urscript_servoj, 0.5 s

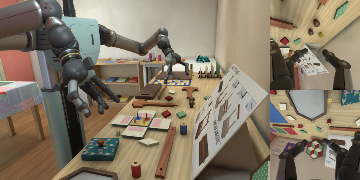R joints 74 84 -61 125 -84 -26 31, 514 -468 218, 54 -23 -81, -2 96 -28, 41, tips 0 -30 144, 23 102 129, 0 28 146, -23 102 129. L joints 51 53 -39 111 -72 -24 -26, 620 206 171, 55 -34 -76, 78 53 33, 41, tips 0 30 145, 23 -101 131, 0 -28 147, -23 -101 131. Torso joints 711. Camera 813 -830 397, -41 87 -28, 91 41 -6
servoj([1.2904, 1.4704, -1.0668, 2.1773, -1.4673, -0.4470, 0.5357]) # right
rq_move(172) # right
set_thumb([0.000, -0.030, 0.144]) # right
set_index([0.023, 0.102, 0.129]) # right
set_middle([0.000, 0.028, 0.146]) # right
set_ring([-0.023, 0.102, 0.129]) # right
servoj([0.8849, 0.9182, -0.6888, 1.9406, -1.2584, -0.4224, -0.4459]) # left
rq_move(173) # left
set_thumb([0.000, 0.030, 0.145]) # left
set_index([0.023, -0.101, 0.131]) # left
set_middle([0.000, -0.028, 0.147]) # left
set_ring([-0.023, -0.101, 0.131]) # left
set_torso([0.711])

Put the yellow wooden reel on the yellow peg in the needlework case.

servoj([1.3043, 1.2626, -1.2681, 1.8867, -1.3754, -0.4368, 0.9665]) # right
set_index([0.023, 0.103, 0.129]) # right
set_middle([0.000, 0.029, 0.146]) # right
set_ring([-0.023, 0.103, 0.129]) # right
servoj([1.0662, 0.6722, -0.9164, 1.4850, -1.2305, -0.4931, -0.1306]) # left
rq_move(172) # left
set_index([0.023, -0.103, 0.129]) # left
set_middle([0.000, -0.029, 0.147]) # left
set_ring([-0.023, -0.103, 0.129]) # left
